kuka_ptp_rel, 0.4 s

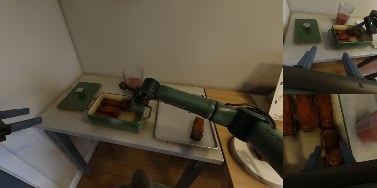R joints 65 17 -75 89 -132 65 -14, 547 49 834, 44 37 -82, 90 -18 40, 46. L joints -20 37 46 134 83 -75 157, 374 353 959, 75 -43 -49, -50 -87 -1, 65. Torso joints 331. Base. Head 0 40. Camera 114 0 1268, 77 0 -64, 0 -100 0

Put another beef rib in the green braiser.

R: PTP_REL {A1 0.92, A2 0.21, A3 0.52, A4 0.80, A5 0.84, A6 1.14, A7 0.11}
L: PTP_REL {A1 -0.02, A2 -0.03, A3 0.05, A4 0.02, A5 0.03, A6 -0.02, A7 -0.02}
